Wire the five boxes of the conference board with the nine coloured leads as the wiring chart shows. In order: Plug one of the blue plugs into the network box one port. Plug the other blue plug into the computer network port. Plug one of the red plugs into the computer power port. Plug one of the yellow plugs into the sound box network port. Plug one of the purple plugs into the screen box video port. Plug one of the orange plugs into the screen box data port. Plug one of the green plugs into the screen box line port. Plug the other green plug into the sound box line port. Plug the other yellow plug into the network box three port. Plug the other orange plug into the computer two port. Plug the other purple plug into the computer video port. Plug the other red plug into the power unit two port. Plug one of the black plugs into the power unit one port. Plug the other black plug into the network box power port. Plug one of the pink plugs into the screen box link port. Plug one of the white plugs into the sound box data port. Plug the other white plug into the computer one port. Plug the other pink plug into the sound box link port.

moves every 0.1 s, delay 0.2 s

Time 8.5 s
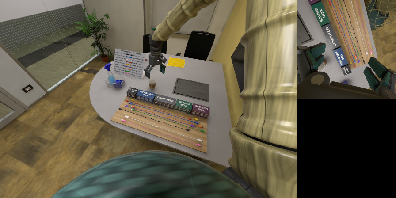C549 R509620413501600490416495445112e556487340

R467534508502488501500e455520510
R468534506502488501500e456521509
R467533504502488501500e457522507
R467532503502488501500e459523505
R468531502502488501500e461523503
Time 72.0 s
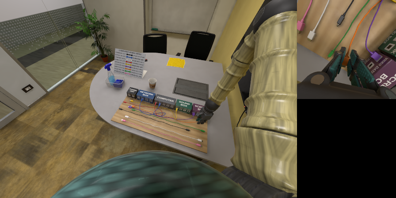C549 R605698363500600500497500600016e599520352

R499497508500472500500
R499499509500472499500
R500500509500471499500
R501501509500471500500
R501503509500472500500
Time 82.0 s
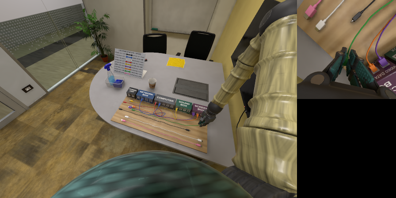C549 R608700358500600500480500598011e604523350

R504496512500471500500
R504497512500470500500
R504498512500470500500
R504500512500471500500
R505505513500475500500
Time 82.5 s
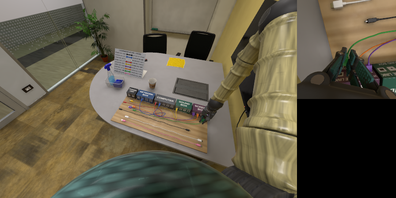C549 R611698365500600500425500567011e603521351

R505510513500480500500
R503511509501488500500
R502510506
R501507503
R500504502
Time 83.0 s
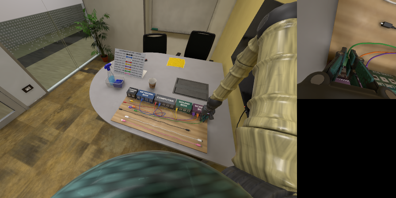C549 R613702371499600500407499536011e605525351

hold
hold
hold
hold
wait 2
R500500502499499500500
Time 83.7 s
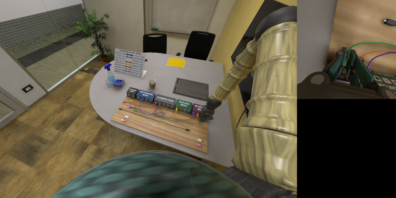C549 R614704372499600501407499536011e606528352

R501500504
R501499504
R501499504
R501499504
R501499504
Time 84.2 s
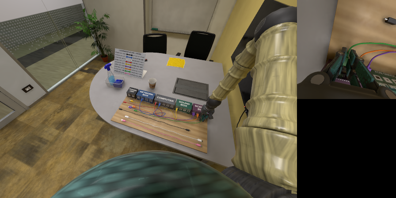C549 R614704373499600500406499535011e606528352

R501499505
R502500506
R502500506
R502500506
R503500507
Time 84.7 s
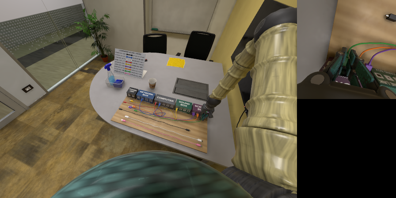C549 R615704376499600499406499535011e606529353

R503500508
hold
R502500506
hold
hold
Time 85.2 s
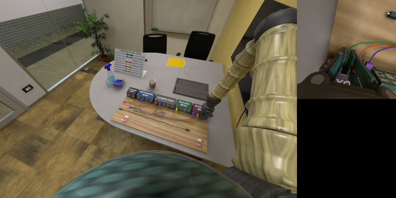C549 R615704377499600499406499535011e606529353

R501500505
R502500505
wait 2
R501500503
R500500501502501499510
R500499500501501499507
hold
R499499500
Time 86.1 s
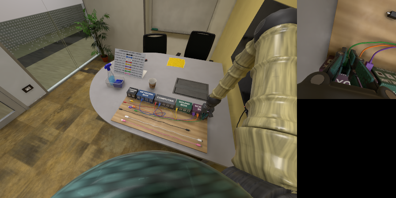C549 R615704377499600500406499535012e606529353

R498497499
R495484497500499500500
R489471495500497500500
R469470498500491500500
R449478503500485500503
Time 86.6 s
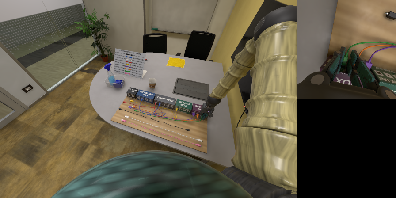C549 R614701376500600500406500535018e604526352

R439490508500482500500
R437499511500481500500
R437502511499480500500
R437501511499481500500
R436500511500481500500
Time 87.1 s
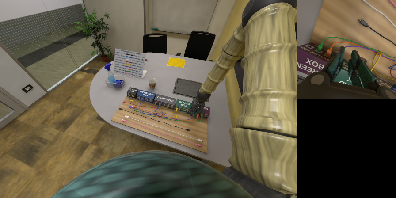C549 R589692379500600501400500509021e585516355

R436501511500480501503
R438502511500480501500
R438501511500480501504
R438501511500481500500
R438501510500481500500
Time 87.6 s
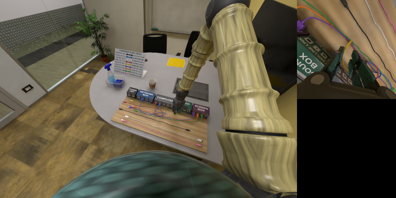C549 R555693386500600500404500471024e557518361

R437501510500481501500
R438501511501481501500
R439501512501481501500
R437501511500481500503
R438501510500481500500
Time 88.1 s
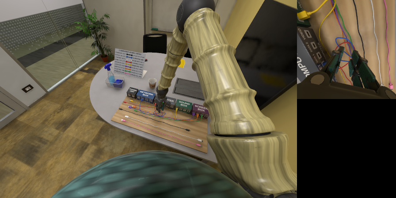C549 R521693392500600500421500438025e534521361

R438501511500480501503
R439503511500481501500
R442508510500482500500e477521501
R455517508501486500500
R471525505501491501500
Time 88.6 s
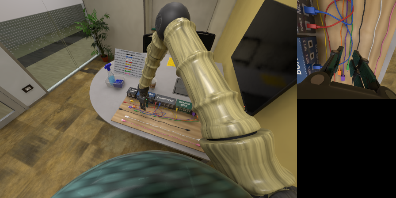C549 R490694398500600499447499416029e517528360

R487523502
R497516500500499501500
R501509499
R501504500
R500502500
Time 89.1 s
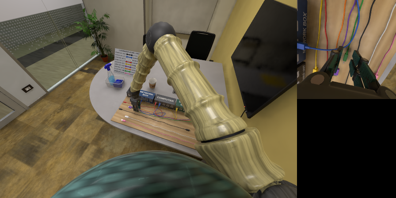C549 R472705401500600499463499407029e510541362

hold
hold
hold
R493502501500500500491
R488505503
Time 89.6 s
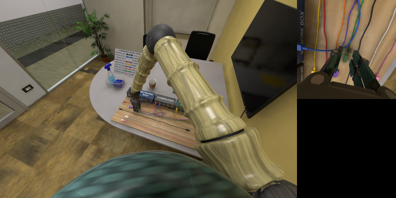C549 R472706401500600499463499407029e510542362

R491510502
R498512500
R504509498
R506503497
R505500498
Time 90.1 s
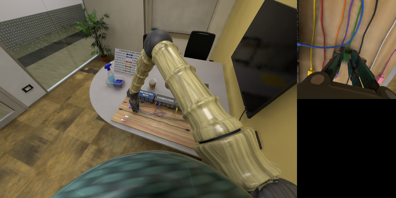C549 R469710402500600499463499407020e508546362

R503499499
hold
R501500500
hold
hold
hold
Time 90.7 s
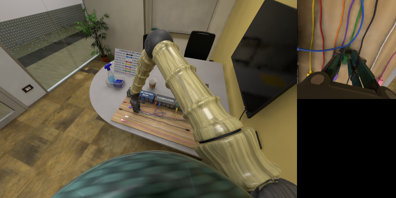C549 R471711401500600499463499407020e509546363

R500502500500501500500
R500504499
R500505499
R500500500
hold
hold
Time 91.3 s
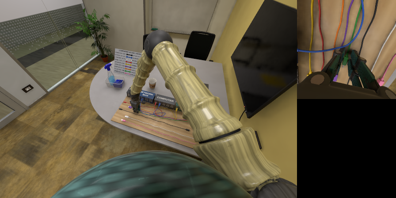C549 R471712401499600500462500407020e508547363

hold
hold
hold
R500500499500500500480
hold
hold
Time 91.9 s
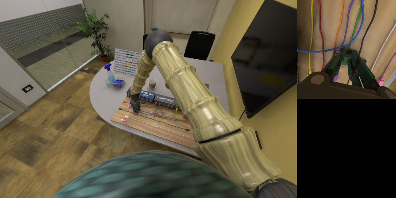C549 R471711401499600499463499407020e508547363

hold
R500500500
hold
hold
hold
hold
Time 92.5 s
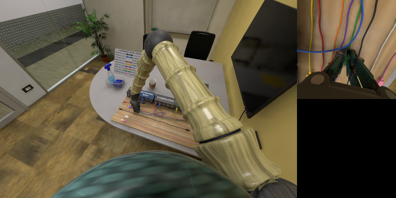C549 R471711401499600499463499407011e508547363

hold
R508487498500505500500
R516475497500510499500
R522475497500518500500
R525484497500526500500
R525490499500529500500
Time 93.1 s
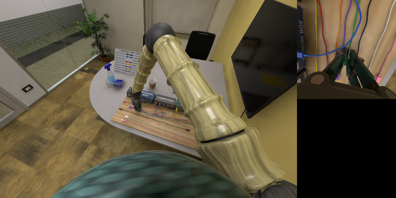C549 R476705400500600500453500412011e509540361

R524494500499530500500
R523495500499530499500
R523495500500530499500
R523496499500529499500
R525496500500529500500
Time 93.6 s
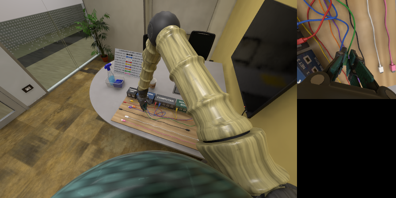C549 R489700399500600500413500451011e512532360

R529496499500530500500
R533496497500530500500
R541496496500529499500
R549495494500527499500
R555496490500521500500
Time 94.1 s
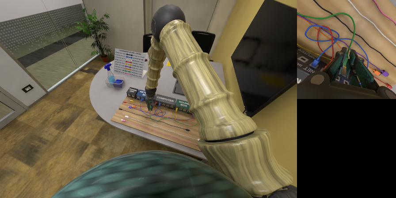C549 R506698398500600500400500506011e515528359

R561497488500515500500
R562498486499507500500
R562498485
R561499485
R562499485500500499500
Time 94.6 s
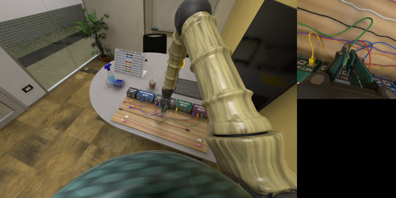C549 R537696392500600499406500535011e535523362

R562499485
R559500486
R549506491
R537513497
R521514502
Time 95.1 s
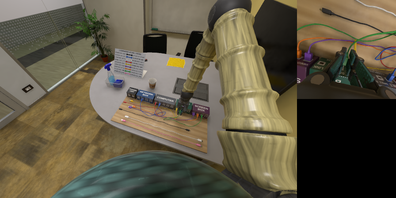C549 R570696384500600500406500535011e564521362

R507512504
R501508503
R499504502
hold
R500500500
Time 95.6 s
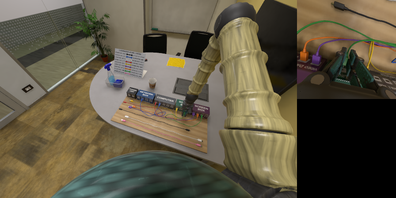C549 R578703385501600499406501535011e573527363

hold
hold
hold
hold
hold
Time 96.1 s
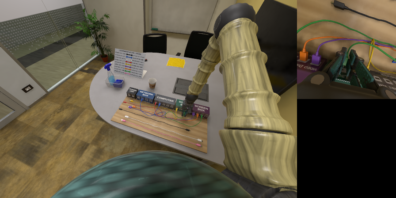C549 R578703385501600500406501535011e573528363

R499500500
hold
R499499500
hold
hold
R500500501
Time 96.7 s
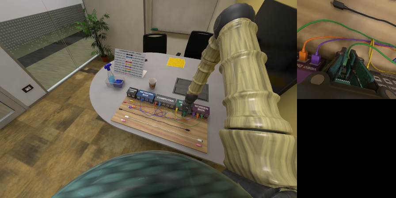C549 R578703385501600500406501535011e573528363

R500499503
R501499505
R501499505
R501500504
R501500504
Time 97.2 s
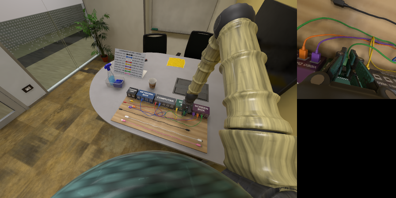C549 R578703387501600499406501535011e573528363

R501499505501500500500
R501499506
R502499507
R502499507
R502499508
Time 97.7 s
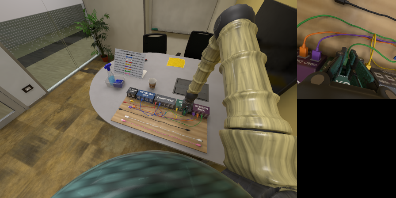C549 R579703389501600499406501535011e573528363

R502500509
R502500509
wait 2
R500499503
R500500501501500500510
R499499501501500500507
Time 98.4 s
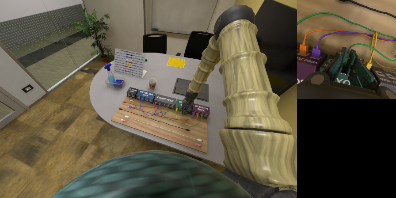C549 R580703390500600499406501535011e574529364

hold
hold
R500497499
R496485497500499500500
R488473496500497500500
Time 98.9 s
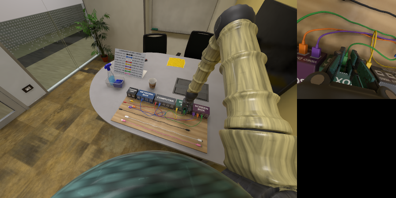C549 R580703390500600500406501535018e573528363

R470473502500490500500
R451481509500483500504
R442491516500479500500
R441499519499478500500
R442502518499479500500
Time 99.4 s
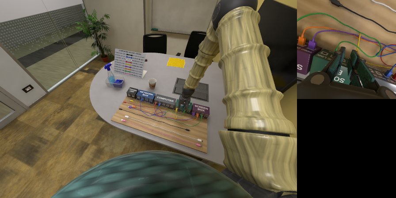C549 R567692392500600500402500521021e564519361

R442502518500478500503
R441501518501478500500
R441501519501479500500
R441501519500479501500
R442501519500478501503
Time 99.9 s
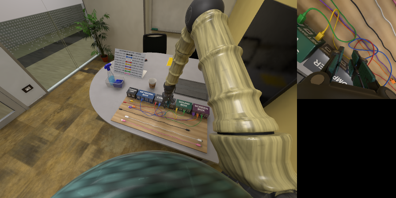C549 R535692402501600500402501479025e542522362

R442501519500478500500e478514502
R441501518500478500500e479516502
R442501519501479501500
R442502519501479501503
R442501519500479501500
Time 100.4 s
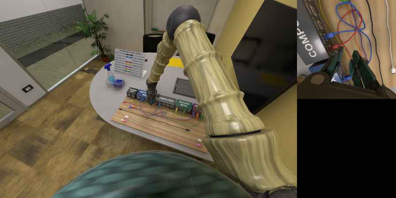C549 R503693413501600499419500441028e528530363

R442502519500478500500
R443505520501478500500
R447510519501480501500
R464518517501486501500
R481525514501492501500
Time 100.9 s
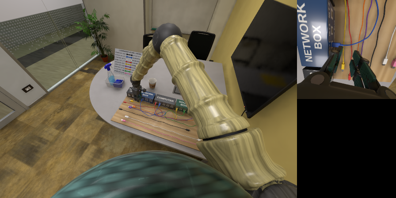C549 R474694423501600500447500415031e515544364

R494522510
R500515505
R501508502501500500500
R501504501
R501502500500500500500
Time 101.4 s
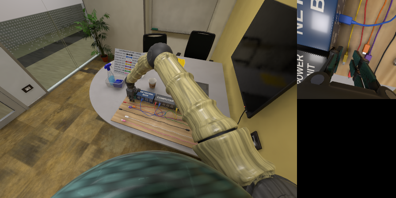C549 R460704430500600500463500407031e511560365

R501501500
R500500500
hold
R499499500500500500491
R497499500
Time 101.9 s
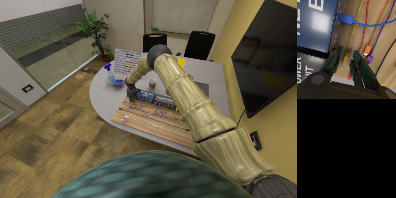C549 R461706431500600500464500407031e511561366

R495498500
R495501499500499500500
R498505499
R500506500
R500504501
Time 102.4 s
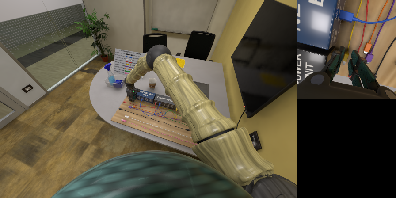C549 R459706431500600500464500407022e510562366

hold
hold
hold
R500501499
R500503499
